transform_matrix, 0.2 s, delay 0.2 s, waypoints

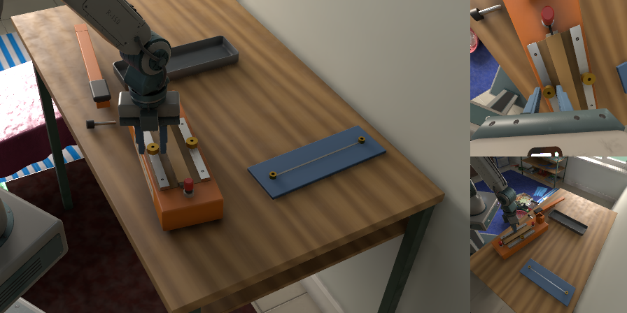R 390 -172 89, 1 0 -100, 58 -82 0, 31. Base. Camera -327 -757 909, 64 36 -68, 52 -86 4
matrix: 0.815 0.579 0.008 0.390 0.579 -0.815 0.002 -0.172 0.007 0.003 -1.000 0.089; gripper: 0.031
base: 0.000 0.000 0.000

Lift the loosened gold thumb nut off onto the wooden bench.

matrix: 0.945 -0.327 0.000 0.390 -0.327 -0.945 -0.001 -0.171 0.001 0.001 -1.000 0.090
base: 0.000 0.000 -0.001
